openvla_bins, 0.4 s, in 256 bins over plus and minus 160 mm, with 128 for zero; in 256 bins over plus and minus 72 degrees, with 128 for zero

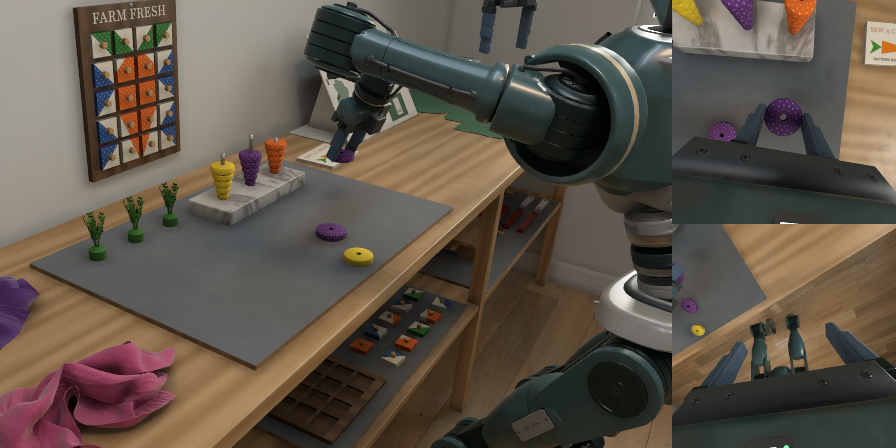R 326 -349 1332, -6 91 42, 74 -24 63, 110. L 12 -144 1348, -38 70 61, 62 -29 73, 49. Base. Camera 1366, 6 -91 -42

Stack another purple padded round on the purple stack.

128 128 128 128 128 128 255 56 98 123 128 128 128 93 128 128 128
